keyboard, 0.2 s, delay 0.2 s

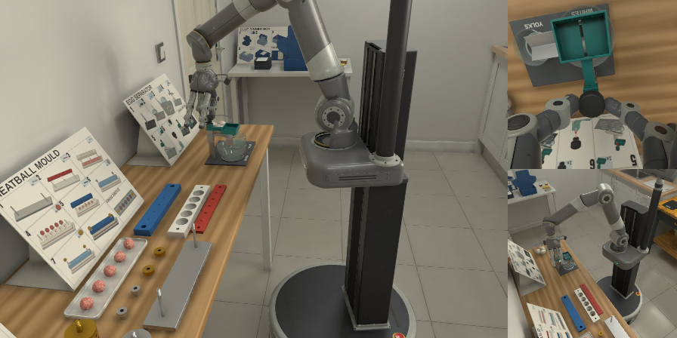R -196 511 1481, 0 100 0, -37 0 -93, 29, tips 0 -28 175, 30 111 168, 0 24 177, -30 111 168. Base. Camera 1556, -2 45 89, 100 5 0

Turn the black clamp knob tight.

> e22 x15 thumb 0 -2 1 index 0 -4 2 middle 0 3 1 ring 0 -5 3
